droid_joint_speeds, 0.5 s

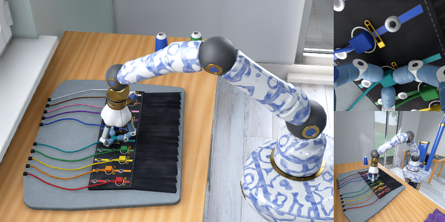R joints 2 43 -24 85 23 50 -145, 595 -166 29, 12 -1 -99, -36 93 -5, 17, tips 0 -17 132, 11 7 131, -18 9 133. Torso joints 519. Camera 545 1085 1245, -7 -75 -66, -99 11 -2

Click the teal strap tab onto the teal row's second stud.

[-0.01, -0.04, -0.01, 0.02, -0.01, 0.02, 0.01, 0.82, 0.000, -0.028, 0.009, 0.028, 0.017, 0.014, -0.033, 0.019, 0.015, 0.001]
